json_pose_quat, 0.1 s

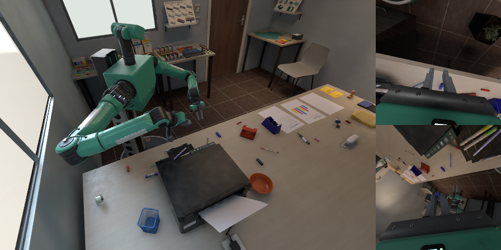R 496 -336 329, 45 64 -62, -82 1 -58, 11. L 516 36 61, 30 -31 -90, 74 68 1, 23. Base. Camera 648 -1008 927, -16 73 -67, 98 20 -2
{"right": {"position": [0.496, -0.336, 0.329], "rotation": [0.434, -0.703, 0.563, 0.029], "gripper": 0.011}, "left": {"position": [0.516, 0.036, 0.061], "rotation": [0.203, 0.393, 0.893, -0.084], "gripper": 0.023}, "base": [0.000, 0.000, 0.000]}

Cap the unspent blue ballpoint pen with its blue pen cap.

{"right": {"position": [0.497, -0.336, 0.329], "rotation": [0.434, -0.702, 0.564, 0.028], "gripper": 0.000}, "base": [0.018, 0.032, -0.107]}
